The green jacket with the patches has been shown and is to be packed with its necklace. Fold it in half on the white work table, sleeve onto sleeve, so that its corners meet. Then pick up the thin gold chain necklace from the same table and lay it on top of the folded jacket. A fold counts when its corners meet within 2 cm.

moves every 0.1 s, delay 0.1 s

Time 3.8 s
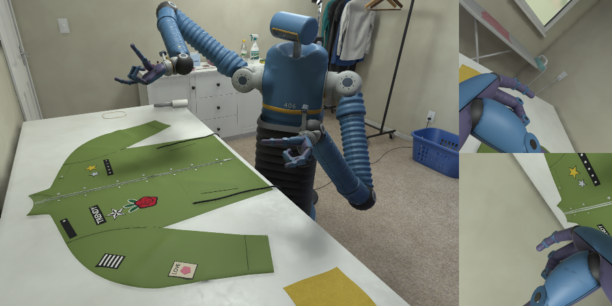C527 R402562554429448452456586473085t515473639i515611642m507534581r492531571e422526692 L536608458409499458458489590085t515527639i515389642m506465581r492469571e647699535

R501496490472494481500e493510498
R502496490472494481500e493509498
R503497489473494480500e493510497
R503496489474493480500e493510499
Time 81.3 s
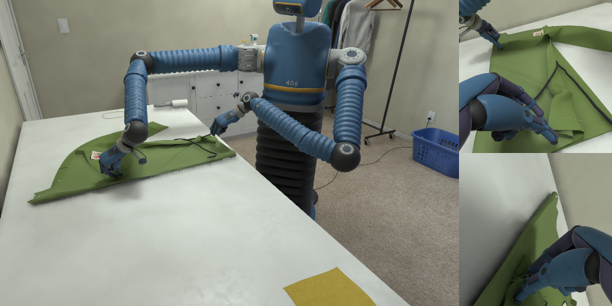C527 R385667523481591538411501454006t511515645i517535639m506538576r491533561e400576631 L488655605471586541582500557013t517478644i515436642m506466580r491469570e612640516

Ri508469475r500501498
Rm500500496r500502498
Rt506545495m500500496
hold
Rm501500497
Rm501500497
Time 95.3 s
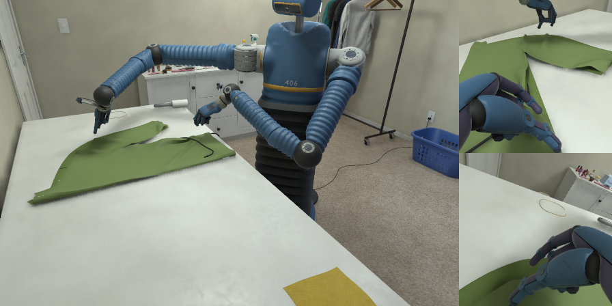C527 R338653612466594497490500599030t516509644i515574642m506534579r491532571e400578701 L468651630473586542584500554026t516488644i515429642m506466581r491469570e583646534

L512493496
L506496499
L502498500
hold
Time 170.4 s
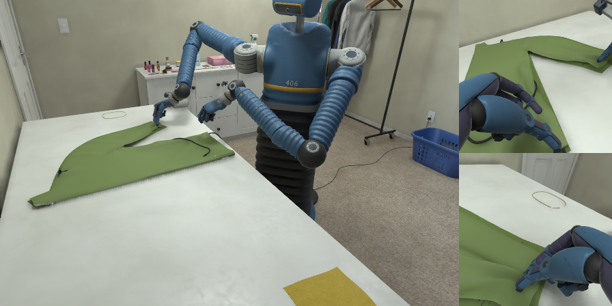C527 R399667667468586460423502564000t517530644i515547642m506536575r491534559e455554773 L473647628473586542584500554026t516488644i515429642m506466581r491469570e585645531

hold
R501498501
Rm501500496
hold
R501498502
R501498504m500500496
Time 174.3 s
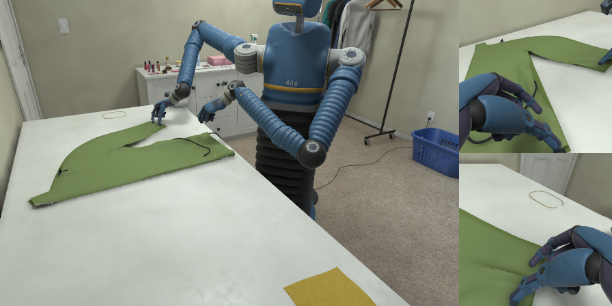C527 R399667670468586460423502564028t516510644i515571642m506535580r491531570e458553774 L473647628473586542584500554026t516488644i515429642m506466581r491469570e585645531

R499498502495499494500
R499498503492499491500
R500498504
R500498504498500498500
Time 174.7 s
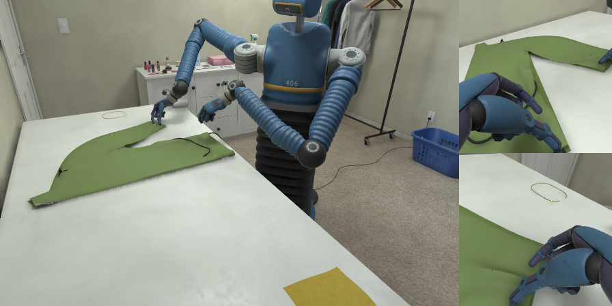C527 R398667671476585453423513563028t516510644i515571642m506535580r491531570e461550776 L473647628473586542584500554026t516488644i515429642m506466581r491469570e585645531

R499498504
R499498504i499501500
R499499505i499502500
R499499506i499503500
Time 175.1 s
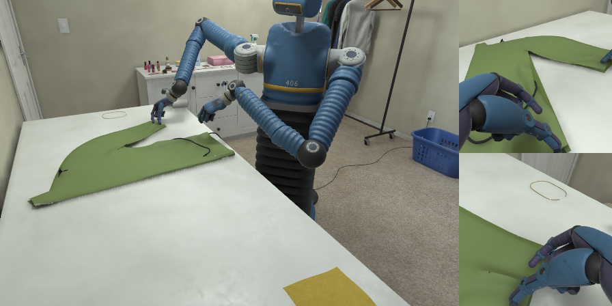C527 R398667672476585453424514563028t516510644i515570642m506535580r491531570e463549776 L473648628473586542584500554026t516488644i515429642m506466581r491469570e585645531

R499498506
R499497505i500504501
R500495503
R501493501i500503501
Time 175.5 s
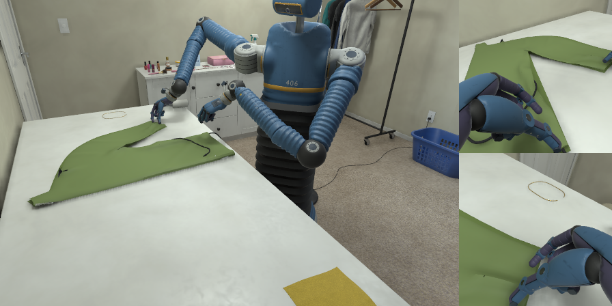C527 R397667674476585453424514563029t516510644i515572642m506535580r491531570e465548777 L473647628473586542584500554026t516488644i515429642m506466581r491469570e585645531

hold
R501497500i500500499
Ri500499500
Ri500499500
R501498501
R499495503t499504500i500496500 L502492498
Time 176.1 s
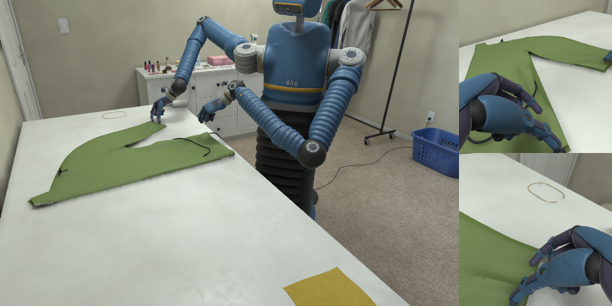C527 R397666674476585453424514563029t516510644i515573642m506535580r491531570e465547777 L473647628473586542584500554026t516488644i515429642m506466581r491469570e585645531

R496490505t499505500i500494500 L503482494e495482491
R490485509500501501500t499505500i500494500 L504473487500498501500e494455475
R482481513500502501500t498505500i500495500 L505467478500495501500e496432463
R473481518501504502500t498505500 L505467468501492501500e504422460
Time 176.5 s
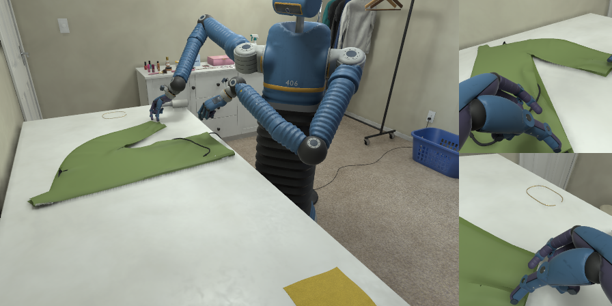C527 R395662676476585453424513564023t516513644i515567642m506535580r491531570e467544778 L474641626472586542584500555026t516488644i515429642m506466581r491469570e584637526

R464482522502506503500i501495499m500499500 L505470460502489501500e513429464
R459485524502508504500t499500500i500499500m500499501 L506475456502488502500e520456475
R456488525502508504500t499503500 L507481455502489502500e525483483
R455490525502507504500t499505500i500498499m500499500r500501499 L507486454501490502500e527496487
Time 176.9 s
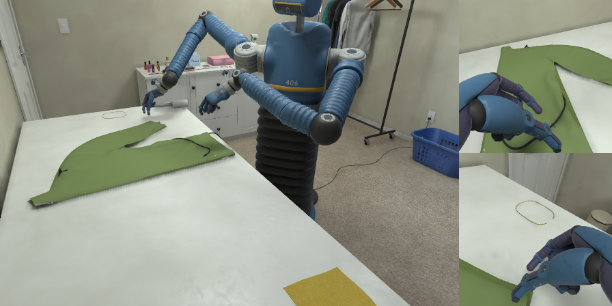C527 R380656685469585457429509570018t516516644i515562642m506536579r491531570e468540777 L475629610464585539575501566026t516488644i515429642m506466581r491469570e590610511

R455492526502506503500i500496499m501499497r500501497 L508489454501490501500e528498488
R455494526502506503500t499502500i500501500m500498501r500500501 L510492454501490501500e529499489
R454495526502506503500m500499501 L511493454501491502500e531500490
R455497525502506503500 L512495452501491502500e534501490
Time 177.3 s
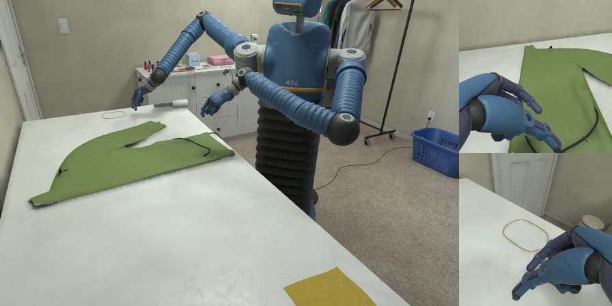C527 R360653696462585462435505576015t516518644i515561642m506536579r491532569e464540774 L478625590457583535564501577026t516488644i515429642m506466581r491469570e604608505

R455497525502506503500m500499501 L514496451501492501500e535501491
R457498524502506503500 L517497450501492501500e537509494
R458499523501506503500 L519498450500492502500e538514497
R462500521501506503500 L520499451500492502500
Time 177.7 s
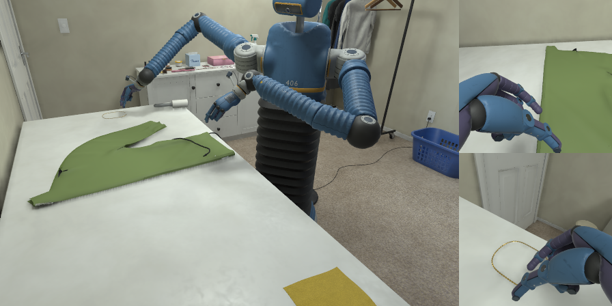C527 R340653706456584468442501581017t516518644i515564642m506536580r491531571e457542771 L483624569451582531554500584026t516488644i515429642m506466581r491469570e620610502

R465501520502505503500 L522499452501492501500
R470503517502505503500 L524500452501492501500
R474503515502505503500 L525500452501492501500e540500498
R480503512501505503500 L526500455501493501500e539497499
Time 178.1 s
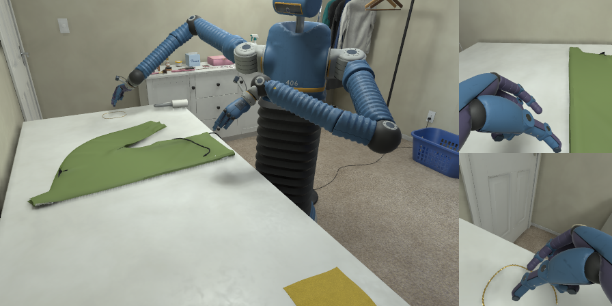C527 R324654714451583473448497585017t516518644i515564642m506536580r491531571e449546767 L492624548446580526544500590026t516488644i515429642m506466581r491469570e638613501

R485503509501505502500 L526499458500494501500e537498500
R491503506501504502500 L524500463500494501500e533500501
R495502504501503502500 L521500469500495501500
R498501502501502501500 L517499477500497501500
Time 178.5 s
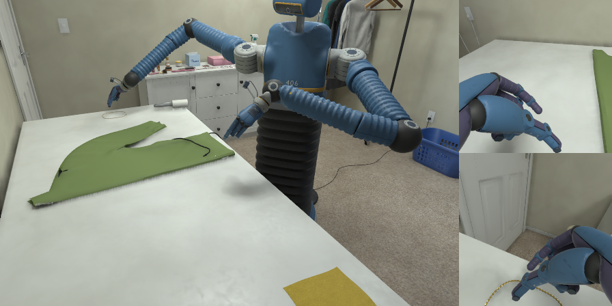C527 R316656718447582477454495588017t516518644i515564642m506536580r491531571e445550764 L502625530443579522536500593026t516488644i515429642m506466581r491469570e655612501

R499501501501502501500 L513499484500498500500
L508499491500498500500
R501499500
hold
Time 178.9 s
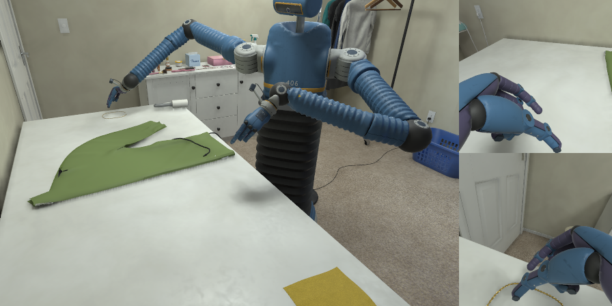C527 R315657719446581479456493589017t516518644i515564642m506536580r491531571e443551764 L507625522442579520532500595026t516488644i515429642m506466581r491469570e663612502

hold
R499501502
R495506503 L501498500
R491511503
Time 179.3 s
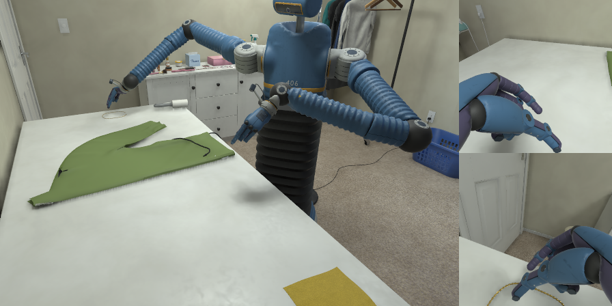C527 R315659719446581480456493590017t516518644i515564642m506536580r491531571e443551763 L508625522442579519532500595026t516488644i515429642m506466581r491469570e663612502

R489513503500500499500
R491513503
R495512503
R498509502
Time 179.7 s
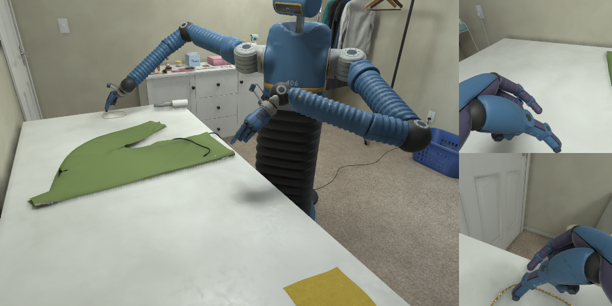C527 R310665720446582479456494590017t516518644i515564642m506536580r491531571e439555761 L507625522442579519532500595026t516488644i515429642m506466581r491469570e663612502

R500506501
hold
hold
R501498501
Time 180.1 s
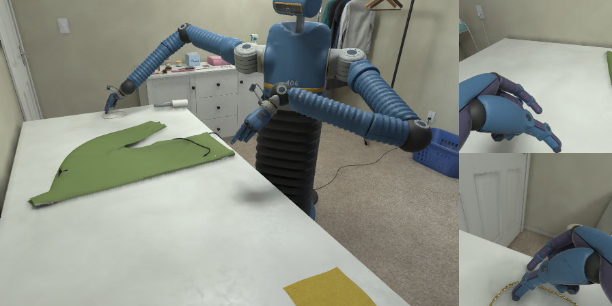C527 R310668720446582480456493589017t516518644i515564642m506536580r491531571e437556759 L507625521442579519532500595026t516488644i515429642m506466581r491469570e663612502

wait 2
R501498500
R501499500
R501501500
R501501501
R502501501
R502501500
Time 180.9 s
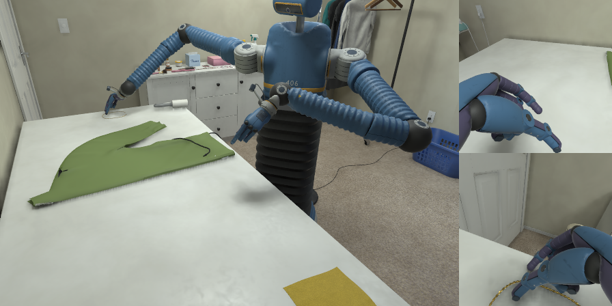C527 R310669720446582480456493590017t516518644i515564642m506536580r491531571e437557759 L507625521442579519532500595026t516488644i515429642m506466581r491469570e663612502

R501501500
R501498501t498501500
hold
R501498500t497502500
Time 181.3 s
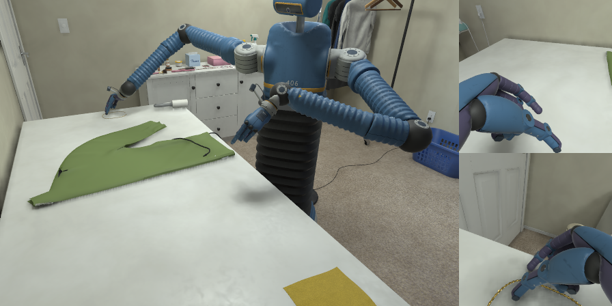C527 R310669720446582479456494590017t516518644i515564642m506536580r491531571e437557759 L508625521442579519532500595026t516488644i515429642m506466581r491469570e663612502

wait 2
Rt497502500
R500498501
R498498506501500501500
R496499511
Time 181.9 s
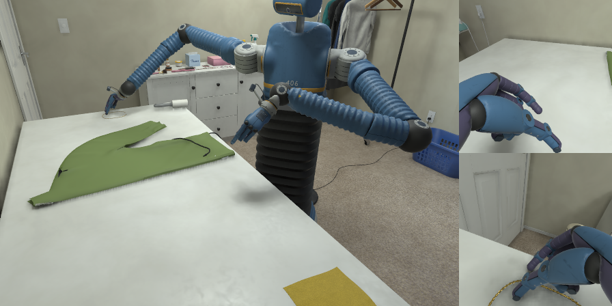C527 R309669721446582480456493590017t515518645i515564642m506536580r491531571e437557759 L507625521442579519532500595026t516488644i515429642m506466581r491469570e663612502

R495499514
R494499514t497503500
R494498515t497504500
R494498514
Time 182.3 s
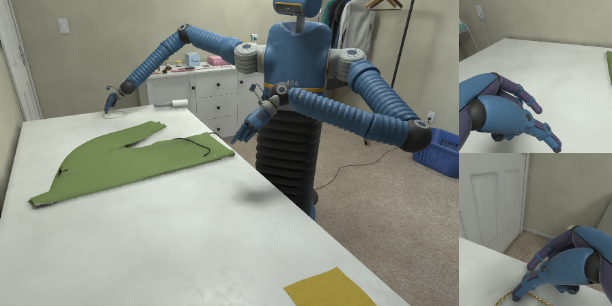C527 R307669726446582480456493589018t515517644i515564642m506536580r491531571e437557759 L507625522442579519532500595026t516488644i515429642m506466581r491469570e663612502

R494498515t497505500
R494499515499500500500
R494500515494500497500
R494502516487500493500
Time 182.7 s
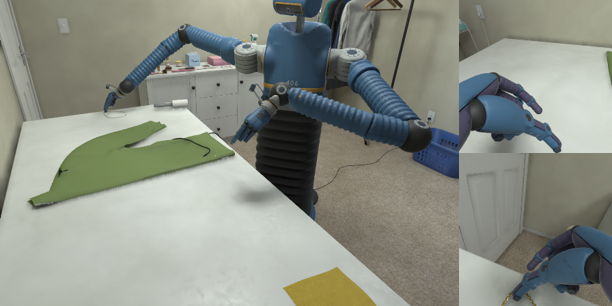C527 R304669732447582478456495590016t515518644i515564642m506536580r491531571e437557759 L507625522442579519532500595026t516488644i515429642m506466581r491469570e663612502

R494503516484500492500
R494503515483500492500
R494502514483500492500e494504495
R494501513484500492500e499517502
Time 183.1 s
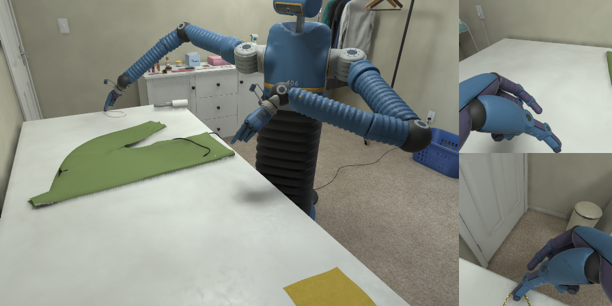C527 R302671737456580459457521588017t515518644i515564642m506536580r491531571e436555758 L507625521442579519532500595026t516488644i515429642m506466581r491469570e663612502

R496500511490500495500t497505500
R498499508
R499499505
R499500504
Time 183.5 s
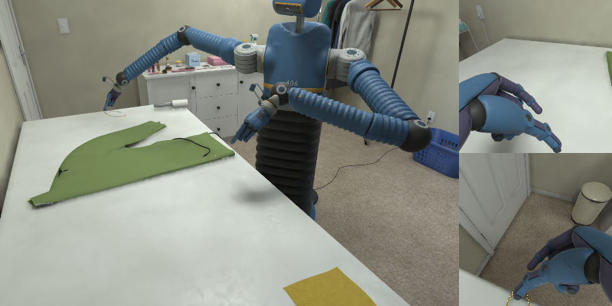C527 R300672740461577450459534584014t514520645i515564642m506536580r491531571e437560759 L507625522442579519532500595026t516488644i515429642m506466581r491469570e663612502

R500501503t499500500
R500501503t500499500
R500501503
R499501504
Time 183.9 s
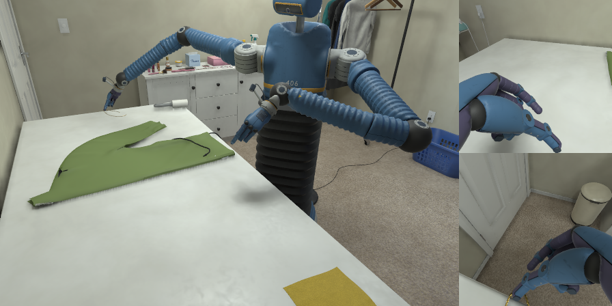C527 R299672741461577450458534584017t515517644i515564642m506536580r491531571e436561759 L508625521442579519532500595026t516488644i515429642m506466581r491469570e663612502

R499500504
R499500504t499502500
R499499505t499501500
R499498506499500500500i499499500
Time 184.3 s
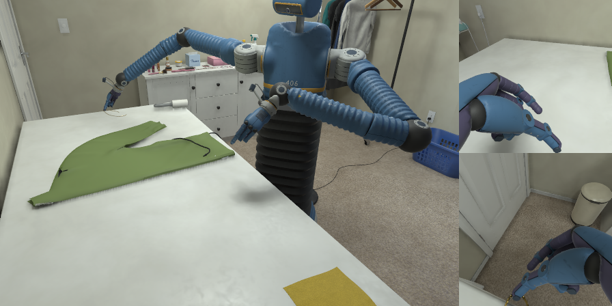C527 R298674743461578450458534585016t516518645i515564642m506535580r491531571e436562759 L507625522442579519532500595026t516488644i515429642m506466581r491469570e663612502

R500499506493500497500t499505500i499496500
R500501505487500494500i500495500
R500502503484500493500i500495500
R500503501484500493500t499504500
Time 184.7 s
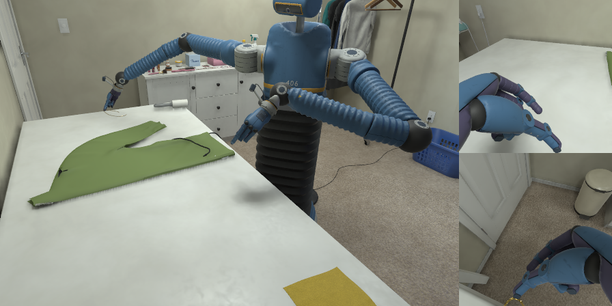C527 R298674745466573441461546580012t516521645i515560642m506536580r491531571e438570762 L508625522442579519532500595026t516488644i515429642m506466581r491469570e663612502

R500502502484500492500t499504500i500496499m501499499r500500498
R500501502483500492500t499500500i500499500m501499501r500500499
R501501502483500492500
R501502502484500492500t499503500i501496499m500499499r500500499
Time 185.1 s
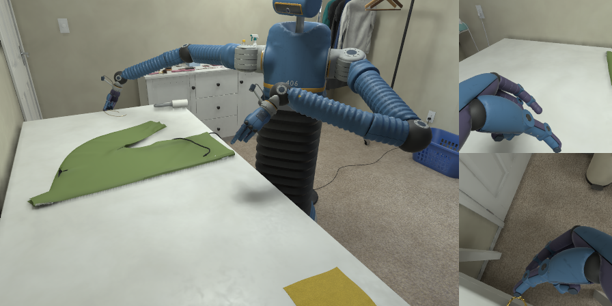C527 R298675744473560425468568566010t517522645i515558642m507536580r491531570e438586762 L507625521442579519532500595026t516488644i515429642m506466581r491469570e663612502

R501502502484500493500m500499497r500501497
R501501501485500493500i500497499m500500496r500500496
R501499501490500496500t498500499i499503501m500499502r500500502
Rt498501499m500499502
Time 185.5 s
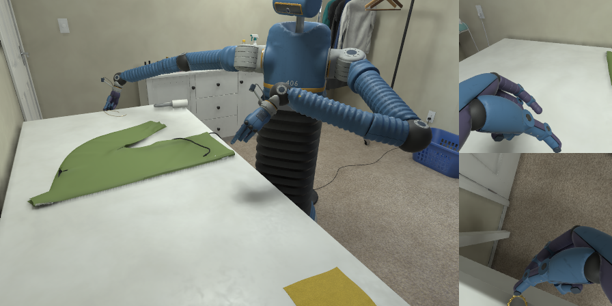C527 R298676744479545413476584549006t517524645i516554641m506536578r491532566e434598755 L507625522442579519532500595026t516488644i515429642m506466581r491469570e663613502

hold
Rm500499502
R502498500
R503498497500500499500t499500499
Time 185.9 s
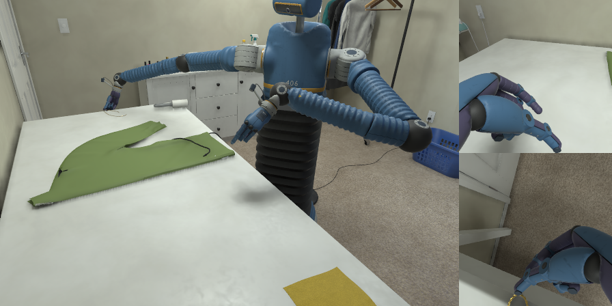C527 R298676744479544412476585548007t516525644i515558642m506536580r491532570e433600754 L508625522442579519532500595026t516488644i515429642m506466581r491469570e663612502

R505496493
R507493490
R508493490
R508493490500499500500m500499501
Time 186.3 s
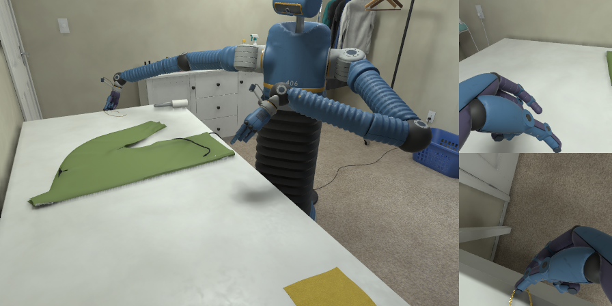C527 R299675741479544413477585548005t517527644i515558642m506536581r491532570e435598756 L507625522442579519532500595026t516488644i515429642m506466581r491469570e663613502

R507494491
R505495494
R503497498
hold
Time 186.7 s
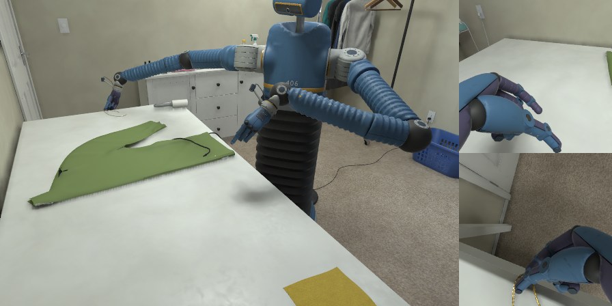C527 R301673738480544413477585548005t517527644i515558642m506535581r491532570e438596759 L507625521442579519532500595026t516488644i515429642m506466581r491469570e663613502

Rt499501498i500498500
Rt499505498i500495500
Rt499505498i500494500
Rt498504498i500494500
Rt498505498i500494500
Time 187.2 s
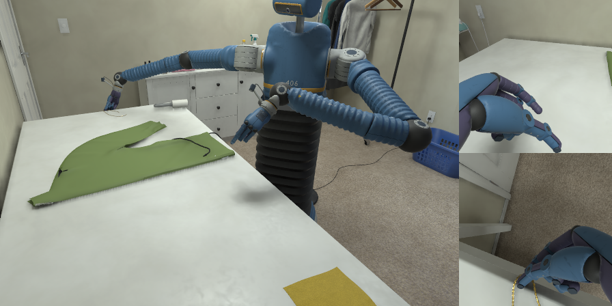C527 R301673738480544412477585548000t517535644i515554643m506535581r491532570e438596760 L507625522442579519532500595026t516488644i515429642m506466581r491469570e663613502

Rt498505498i500494499
Ri500493499
Rt499507499i501490496m500499499
Rt501525495i505474487m500500496r500500497
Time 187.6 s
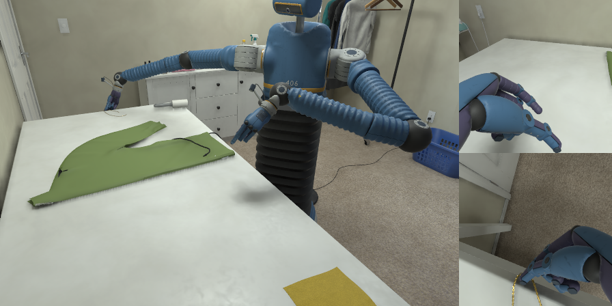C527 R301673738480544412477585548000t517541643i515551644m506535582r491532570e438596760 L507625522442579519532500595026t516488644i515429642m506466581r491469570e663613502

Rt503543487i508461475r500500496
Rt504549483i510458470m500500496
Rm500500496r500501496
Ri510457470
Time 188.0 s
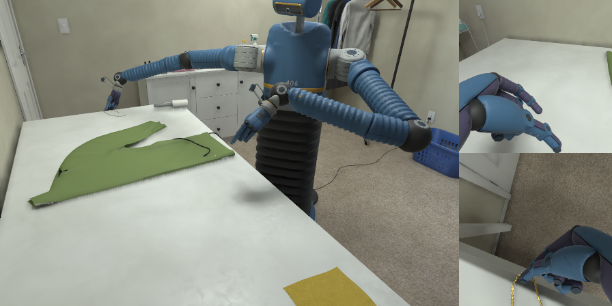C527 R301673738480544412477585548000t516543642i514551643m506536579r491532566e438596760 L507625522442579519532500595026t516488644i515429642m506466581r491469570e663613502

Rm500500496r500501497
Rm500500496r500501497
Rr500501497
R501496500m500500496r500501497
